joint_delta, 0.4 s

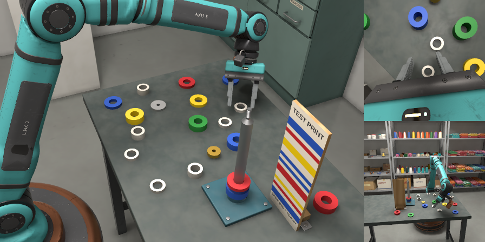R joints 5 19 93 -22 84 -49, 762 -142 57, -28 -35 -89, -77 64 -1, 57. Camera 119 -851 812, 39 64 -66, 85 -52 1

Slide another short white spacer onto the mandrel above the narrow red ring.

R477528468511513516500
